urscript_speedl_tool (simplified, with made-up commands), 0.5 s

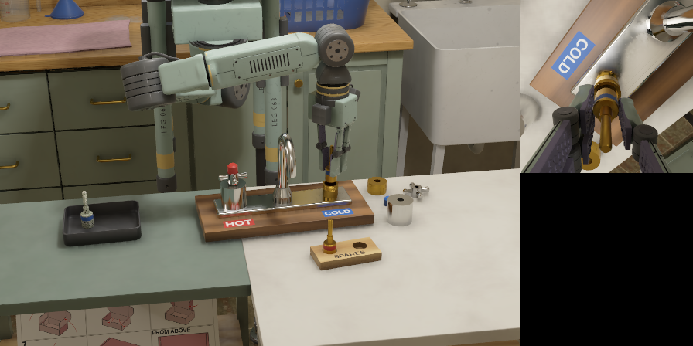R 132 729 1547, 0 100 -1, -78 0 63, 22. Camera 838, -1 44 90, 100 2 0

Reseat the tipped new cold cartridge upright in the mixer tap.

speedl(in_tool([0.001, 0.000, 0.031, 0.00, 0.00, 0.00]), a=5)
rq_move(232)
